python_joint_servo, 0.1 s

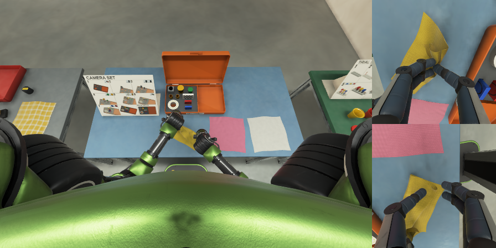R joints -41 -26 112 -30 -60 -126, 302 -87 73, -3 0 -100, -100 7 3, 30, tips 0 -24 145, 12 23 146, -12 23 146. L joints -31 -9 100 -23 -59 -140, 417 57 79, -3 -1 -100, 100 4 -3, 0, tips 0 7 143, 12 -5 145, -12 -6 145. Torso joints 823. Base. Head 0 69. Camera 88 0 953, 36 0 -93, 0 -100 0
right.servo_j([-0.721, -0.451, 1.947, -0.531, -1.053, -2.192])
right.gripper.move(0.030)
right.move_thumb(0.000, -0.024, 0.145)
right.move_index(0.012, 0.023, 0.146)
right.move_middle(-0.012, 0.023, 0.146)
left.servo_j([-0.546, -0.166, 1.746, -0.408, -1.032, -2.442])
left.gripper.move(0.000)
left.move_thumb(0.000, 0.007, 0.143)
left.move_index(0.012, -0.005, 0.145)
left.move_middle(-0.012, -0.006, 0.145)
torso.move(0.823)
base.move(0.000, 0.000, 0.000)
head.move(0.000, 1.199)

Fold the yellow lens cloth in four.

right.move_thumb(0.000, -0.023, 0.145)
left.servo_j([-0.534, -0.118, 1.708, -0.400, -1.035, -2.458])
left.move_thumb(0.000, 0.003, 0.142)
left.move_index(0.012, -0.002, 0.144)
left.move_middle(-0.012, -0.003, 0.144)
head.move(0.000, 1.197)
